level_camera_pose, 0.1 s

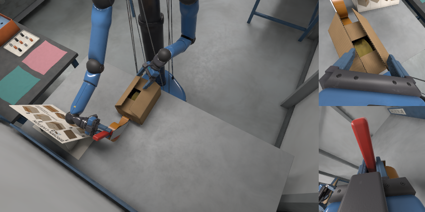R -334 1050 340, 92 14 -38, -37 64 -67, 26. L -158 1051 677, -65 71 -29, -41 0 91, 94. Base. Camera 1239, -4 90 43, 100 5 0
R416762335592514462463564433026 L460763419435571471459500591094 B500500500

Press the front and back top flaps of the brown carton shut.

R416762335592514462463564433000 L461764419
